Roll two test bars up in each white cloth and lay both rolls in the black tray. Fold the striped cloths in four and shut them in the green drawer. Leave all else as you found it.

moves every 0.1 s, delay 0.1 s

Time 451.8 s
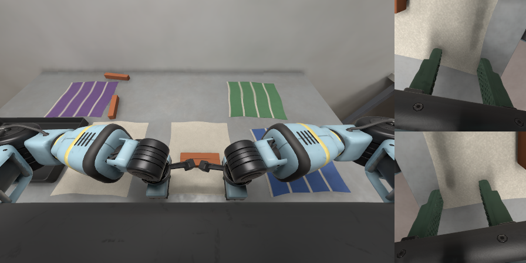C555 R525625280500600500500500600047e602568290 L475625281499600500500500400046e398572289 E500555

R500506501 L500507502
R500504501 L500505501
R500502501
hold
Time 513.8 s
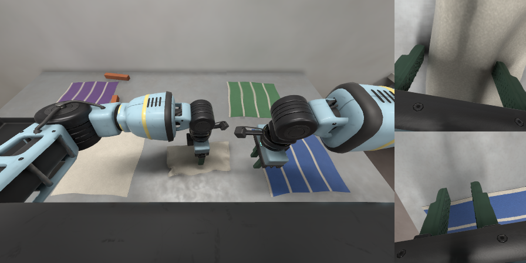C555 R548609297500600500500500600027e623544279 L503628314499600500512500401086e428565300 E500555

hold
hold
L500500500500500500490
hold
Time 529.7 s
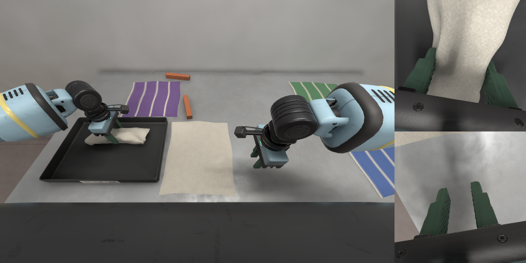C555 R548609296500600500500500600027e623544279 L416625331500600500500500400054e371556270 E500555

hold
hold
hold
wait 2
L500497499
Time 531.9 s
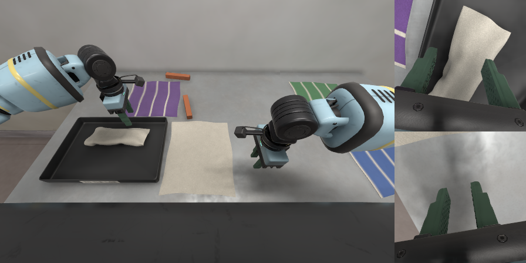C555 R548609296500600500500500600027e623544279 L434605340500600500517500401057e382550283 E500555

hold
hold
hold
B501500497
B504500488
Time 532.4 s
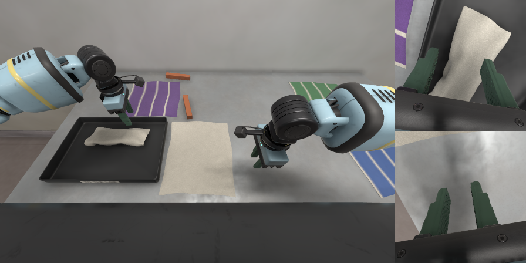C555 R548609296500600500500500600027e623544279 L434605340500600501517501401054e382550283 E500555

B509499474
B514498460
L501500502499500500500 B518497449
L501500501 B522496440
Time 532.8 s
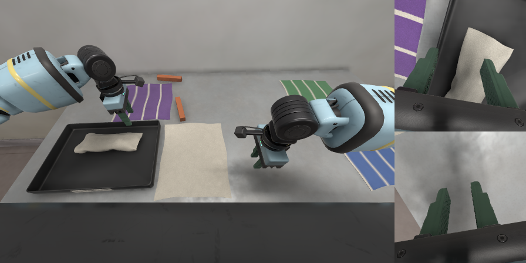C555 R549609296500600500500500600027e623544279 L435605340500600501517501401054e382550283 E500555

B524496433
B525496428
B526496426
B526496427
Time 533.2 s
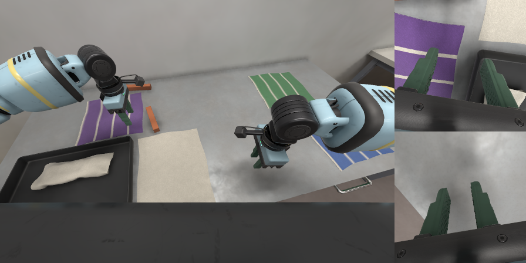C555 R549609296500600500500500600027e623544279 L435605340500600500517500401054e382550283 E500555

B524496430
B522496436
B519497445
B516498455
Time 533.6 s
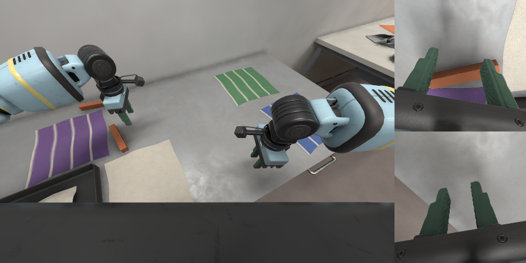C555 R548609296500600500500500600027e623544278 L435605340500600500517500401054e382550283 E500555

B512498467
B507499480
hold
hold
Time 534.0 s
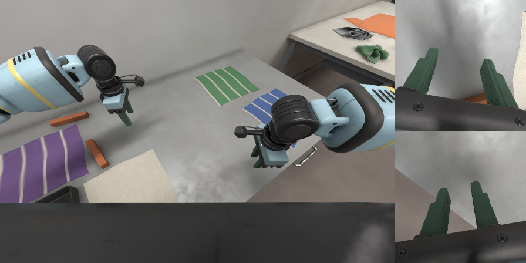C555 R548609296500600500500500600027e623544278 L434605339500600500517500401054e382550283 E500555

hold
hold
hold
L495501501
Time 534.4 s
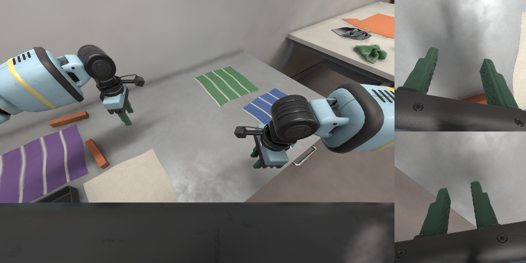C555 R549609296500600500500500600027e623544279 L434605340500600500517500401054e382550283 E500555

L489501501501499500500
L480502503501498500500
L472503505502498501500
L464504506502497501500
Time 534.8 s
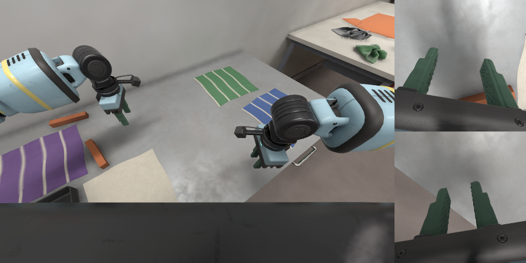C555 R548609296500600500500500600027e623544279 L430605340500600501518501402054e380550281 E500555

L459505507502496501500
L457505507503496501500
L457505507503497501500
L457505507503497501500e489497487
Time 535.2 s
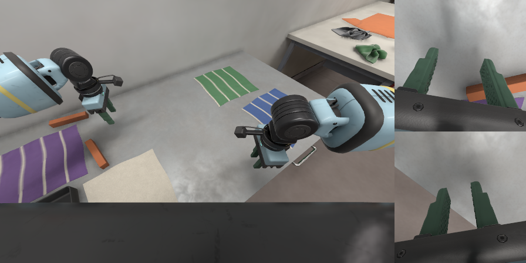C555 R548609296500600500500500600027e623544279 L413607343498600504523505403054e374551275 E500555

L457505507503496501500e490496488
L457504507503496501500
L457505507503496501500
L457505507503496501500
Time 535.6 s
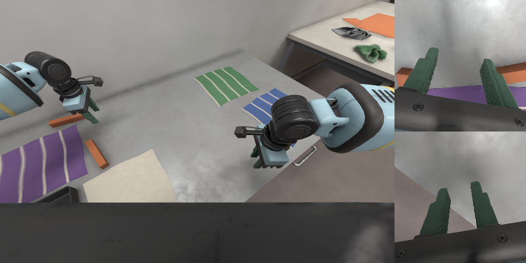C555 R548609296500600500500500600027e623544279 L394609346496600508528509405054e370550269 E500555

L457505507503497501500
L457505507503497501500
L457505507503496501500
L457504508503496501500
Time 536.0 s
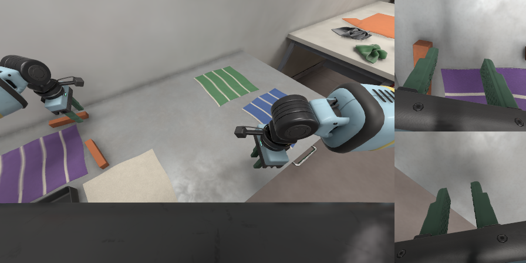C555 R548609296500600500500500600027e623544279 L374612349495599512533513407054e368551266 E500555

L458504507503496500500e501499502
L463505506503497500500e502499504
L468503506503498501500
L478502504502498501500
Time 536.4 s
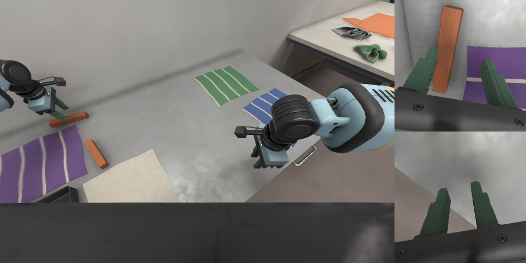C555 R548609296500600500500500600027e623544279 L356613352494599516538517409054e368551267 E500555

L486501502
L494501502
hold
L500500500
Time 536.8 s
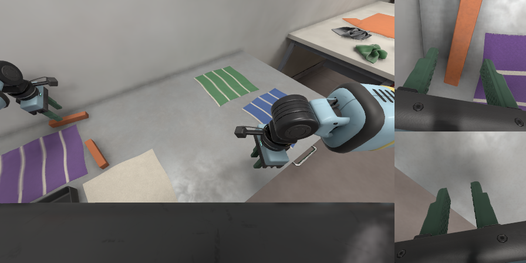C555 R548609296500600500500500600027e623544279 L349614353493598517540519410054e370551269 E500555

hold
hold
hold
L500501500
L500503501
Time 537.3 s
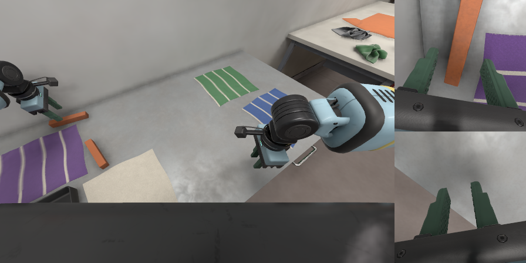C555 R548609296500600500500500600027e623544279 L349614353492598517540519410054e370551269 E500555

L500507501
L500509502500500500496
L499512502
L499514502500499500495
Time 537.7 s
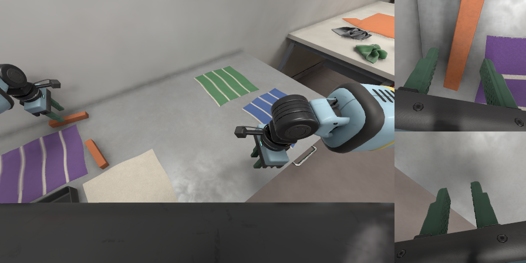C555 R548609296500600500500500600027e623544279 L349617354492598517540519410050e370553270 E500555

L500515503
L499514503
L499512502
L500510502
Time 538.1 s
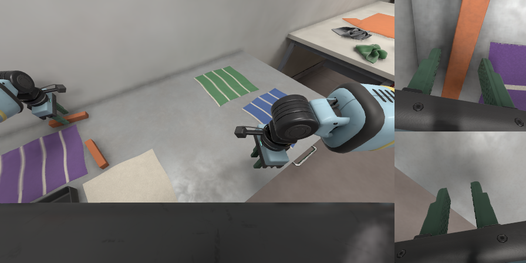C555 R548609296500600500500500600027e623544279 L349623355492598517540519410048e373555272 E500555

L500507501
L500504501500500500497
L500502500
L500501500
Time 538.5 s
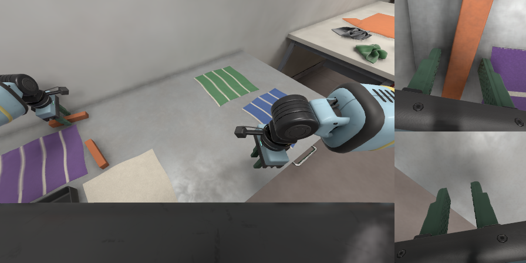C555 R548609296500600500500500600027e623544279 L349626355492598517540519410045e374557273 E500555

hold
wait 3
L500500500500500500460
L500500500500500500460
L500500500500500500460
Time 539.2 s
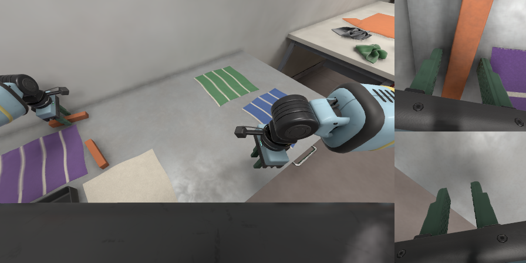C555 R548609296500600500500500600027e623544279 L349626355492598517540519411038e374557273 E500555

L500500500500500500469
hold
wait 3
L500498500
L500495499
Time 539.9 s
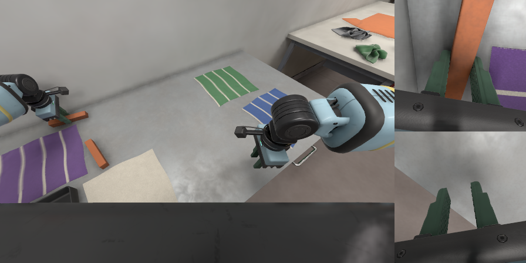C555 R548609296500600500500500600027e623544279 L349626355492598517540519410026e374557273 E500555

L501489498
L502484497
L503480495
L506479494500502500500
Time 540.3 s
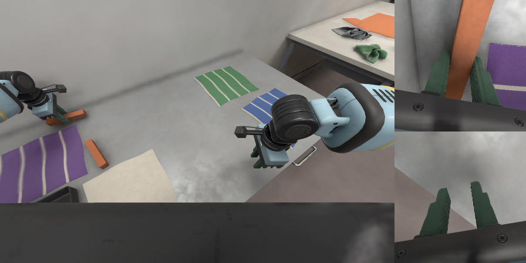C555 R548609296500600500500500600027e623544279 L349622355492598517540519411026e372555271 E500555

L509481493499504501500
L513486491498507501500
L519492489498510501500e491492488
L522496488497513501500
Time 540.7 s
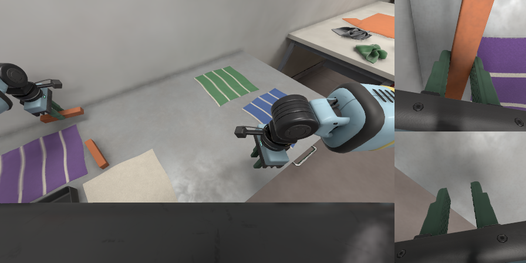C555 R548609296500600500500500600027e623544279 L353615352492598516535518408026e368552267 E500555

L524498487497514500500
L525499487497515500500
L525499486496515501500
L526499486496515501500
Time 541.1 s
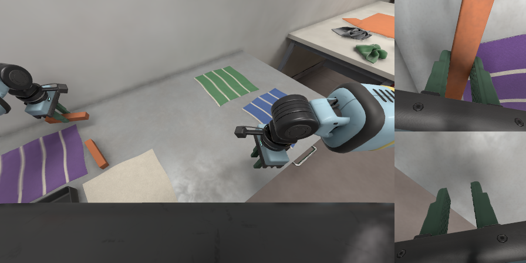C555 R548609296500600500500500600027e623544279 L363613346494599514515515402026e365550262 E500555

L525499487497515500500
L525499487497515500500
L526499487497515500500
L526499487497515500500
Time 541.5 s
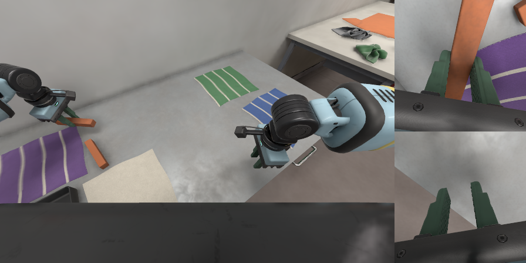C555 R548609296500600500500500600027e623544279 L375613340496599510492510401026e364550259 E500555

L525499486497515500500
L525499486497515500500
L525499487497515500500e500496500
L525499487497515499500
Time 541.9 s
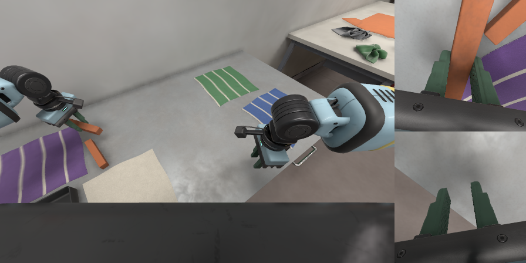C555 R548609296500600500500500600027e623544279 L386613334497600507469506405026e363550258 E500555

L525498487497515499500
L525500486497515499500
L525500487498515499500
L523501487498514499500
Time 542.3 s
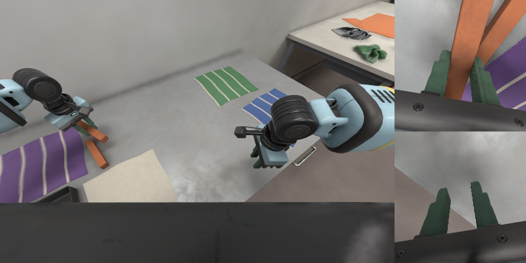C555 R548609296500600500500500600027e623544279 L397613329499600503448502414026e363550259 E500555

L519503488498512500500
L515506488499510500500
L511509489499508499500
L507509492499505499500
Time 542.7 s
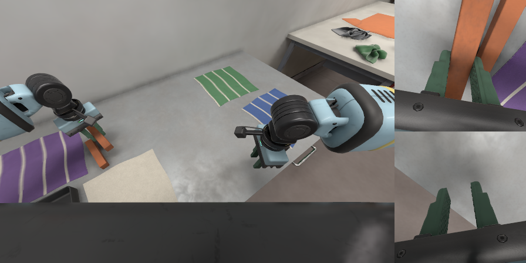C555 R548609296500600500500500600027e623544279 L405615323500600501433500426026e363551259 E500555

L504506494500503500500
L503504497500502500500
hold
hold
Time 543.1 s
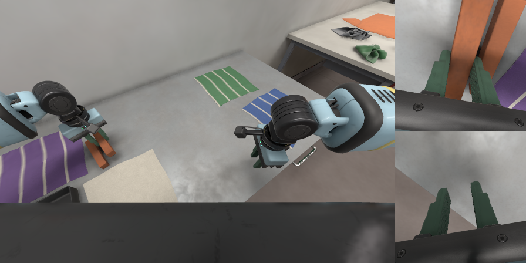C555 R548609296500600500500500600027e623544279 L408618321500600500429500430026e363552258 E500555

L500499500
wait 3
L500502500
L500504500
L500508500
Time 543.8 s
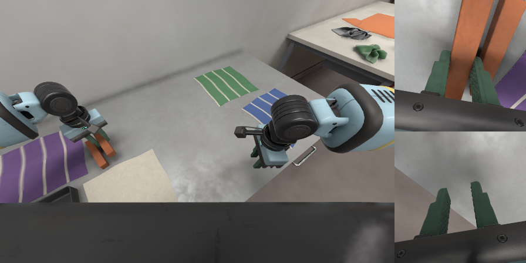C555 R548609296500600500500500600027e623544279 L408619321501600500429500430026e363552258 E500555

L499511500
L499512500
L500511500
L500509500
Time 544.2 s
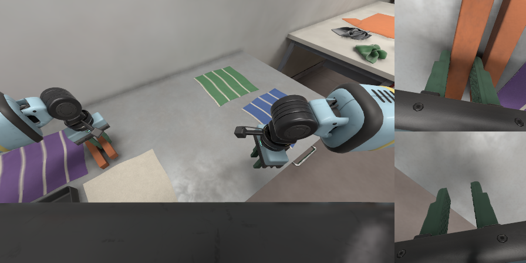C555 R548609296500600500500500600027e623544279 L408624321501600500429500430026e364553259 E500555

L500506500
hold
L500500500
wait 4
L500500500
L500501500
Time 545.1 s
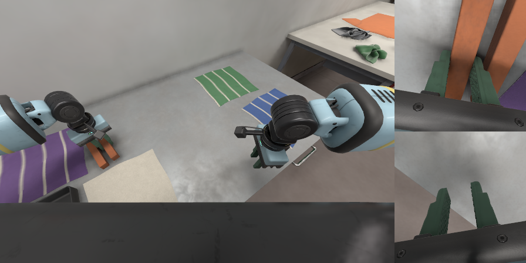C555 R548609296500600500500500600027e623544279 L407626321501600500429500430026e364554259 E500555

L500502500
L500502500
L500502500
L500502500
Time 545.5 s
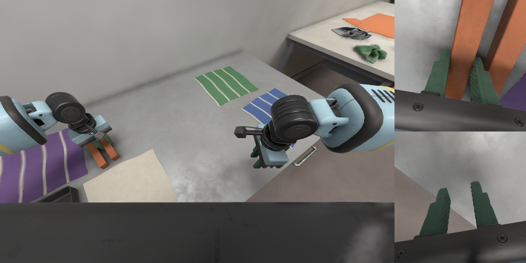C555 R548609296500600500500500600027e623544279 L407627321501600500429500430026e364555259 E500555

L500499500
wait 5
L500500500500500500510
L500500499500500500509
hold
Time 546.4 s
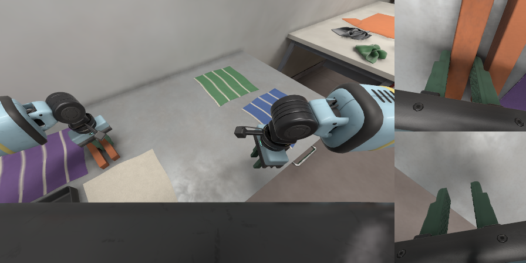C555 R548609296500600500500500600027e623544279 L407627321501600500429500430027e364555259 E500555

L500500500
hold
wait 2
L500497500
L500493500
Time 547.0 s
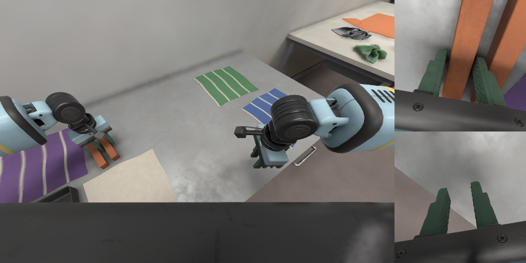C555 R548609296500600500500500600027e623544279 L407627321501600500429500430035e364555259 E500555

L500489500
L500486500500500500533
L500487500
L500489499500500500540
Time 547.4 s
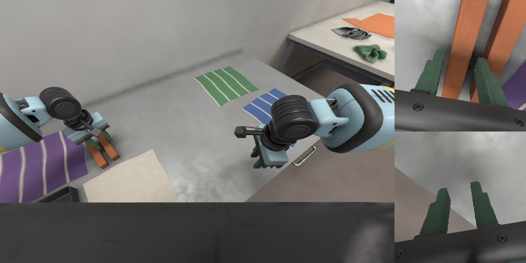C555 R548609296500600500500500600027e623544279 L407622321501600500429500430046e364553259 E500555

L498493498500500500539
L496497496
L494499494
L492501492
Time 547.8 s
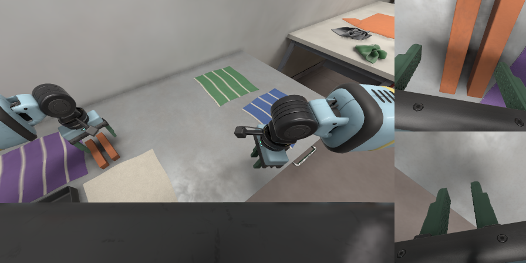C555 R548609296500600500500500600027e623544279 L406619319500600500429500430092e363552257 E500555

L493503492
L494506494
L497510497
L499513499
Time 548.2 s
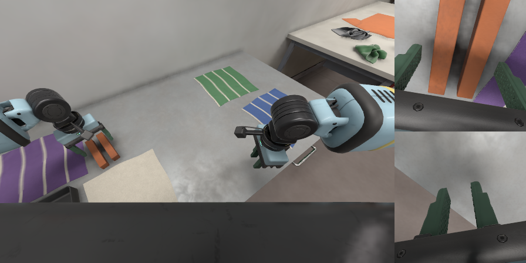C555 R548609296500600500500500600027e623544279 L403621317501600500429500430092e361552254 E500555

L500514500
L500514500
L500511500
L500507500
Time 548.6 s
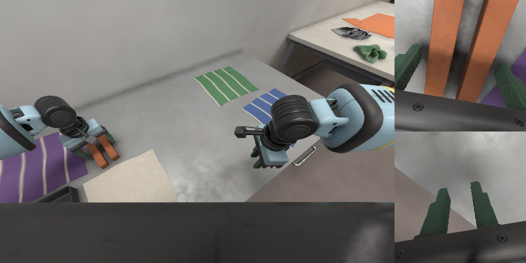C555 R548609296500600500500500600027e623544279 L403627316500600500429500430092e361554254 E500555

L500503501
hold
hold
hold
L500500500500500500486
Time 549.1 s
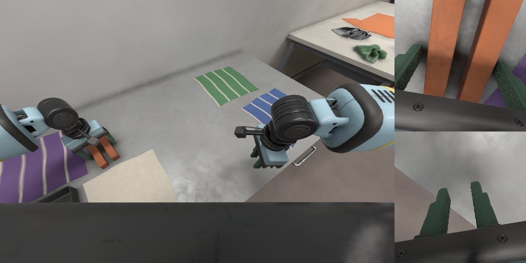C555 R548609296500600500500500600027e623544279 L403628317500600500429500430092e362554254 E500555

hold
hold
hold
L500500500500500500488
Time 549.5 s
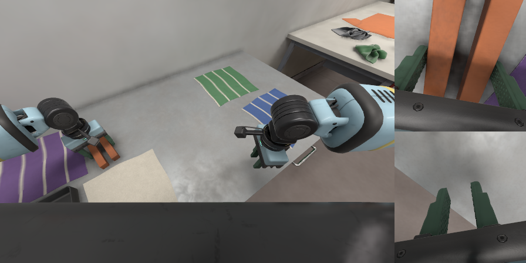C555 R548609296500600500500500600027e623544279 L403628317500600500429500430078e362554254 E500555

hold
hold
hold
L500500500500500500490
hold
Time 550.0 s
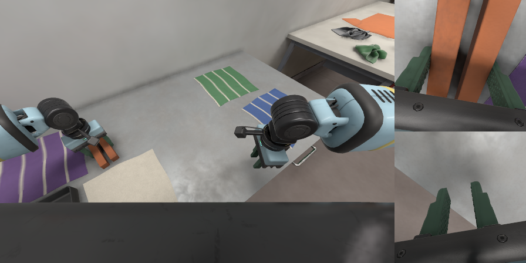C555 R548609296500600500500500600027e623544279 L403628317500600500429500430066e362554254 E500555

hold
hold
L500500500500500500492
hold
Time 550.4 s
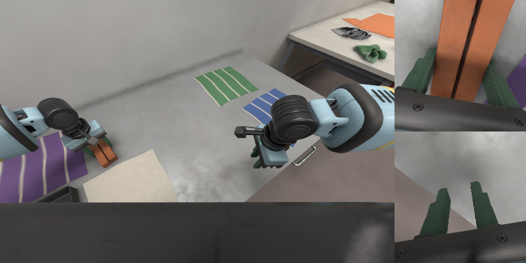C555 R548609296500600500500500600027e623544279 L403628317500600500429500430052e362554254 E500555

hold
hold
L500500500500500500460
L500500500500500500460
L500500500500500500460
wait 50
L500498500
L500495500
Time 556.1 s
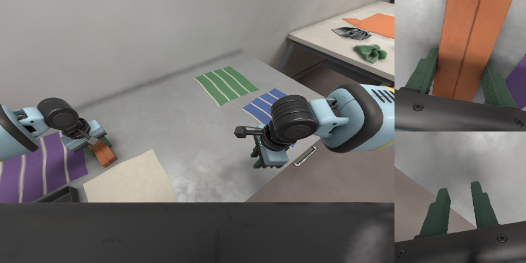C555 R548609296500600500500500600027e623544279 L403628317500600500429500430051e362554254 E500555

L500488500
L501483500
L504481499500499500500
L508482499500497500500
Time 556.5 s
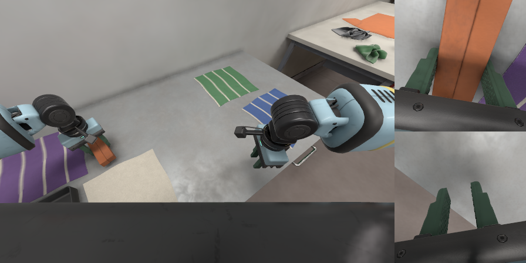C555 R548609296500600500500500600027e623544279 L403624316500600500429500430051e361553254 E500555

L516484498500494500500
L526487498500491500500
L536491496500489500500e509500518
L541494496500487501500e511501522
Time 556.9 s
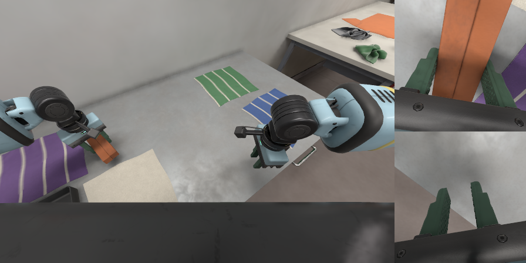C555 R549609296500600500500500600027e623544279 L411618316501600500435501424051e362553256 E500555

L543496495500485500500e514504524
L545496495500485500500
L545495495500485500500
L544496495500485500500
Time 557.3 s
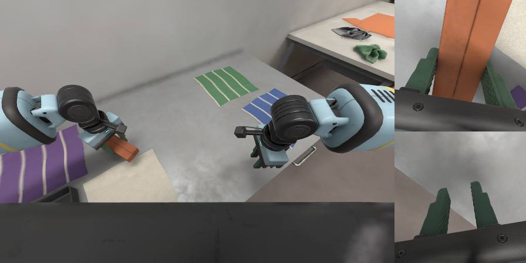C555 R549609296500600500500500600027e623544279 L429616314500600500453500412051e368554266 E500555

L544496495500485500500
L544496496500485500500
L544496496500485499500e528504527
L543496495500485499500
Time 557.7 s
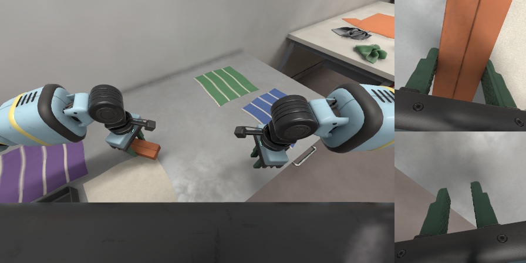C555 R548609296500600500500500600027e623544279 L449615312500600500474500403051e379558279 E500555

L539495496500487500500
L534496497500489500500
L524497498500492500500
L514498498500495500500
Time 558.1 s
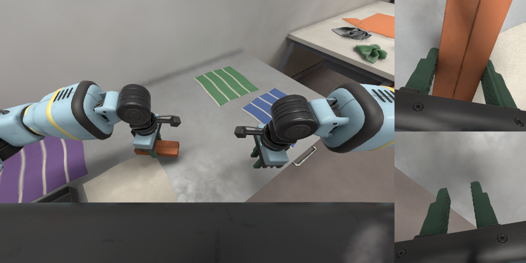C555 R548609296500600500500500600027e623544279 L466613310500600500494500400051e392560288 E500555

L506498499
hold
hold
L500499500
B500500501
